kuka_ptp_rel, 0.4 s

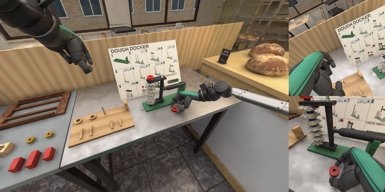R joints 95 43 -93 79 125 -41 -6, 608 -62 15, -33 50 -80, 84 55 0, 20, tips 15 23 124, 15 70 125, 7 45 63, -10 42 56, -22 41 51. L joints 133 72 -83 125 80 -94 85, 496 243 281, 13 -23 -96, -87 -50 0, 25, tips 16 -19 106, 16 -75 108, 7 -44 74, -10 -40 66, -21 -40 59. Torso joints 136. Base. Head 10 24. Camera 212 16 419, 75 16 -64, 17 -98 -5

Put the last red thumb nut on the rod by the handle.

R: GRIP(28.2)
R: SET_thumb({thumb_x 0.0, thumb_y -2.7, thumb_z 0.0})
R: SET_index({index_x 0.0, index_y 2.7, index_z 0.0})
R: SET_middle({middle_x 0.0, middle_y -1.1, middle_z 8.8})
R: SET_ring({ring_x 0.5, ring_y -1.0, ring_z 7.4})
R: SET_little({little_x -0.6, little_y -1.2, little_z 4.3})
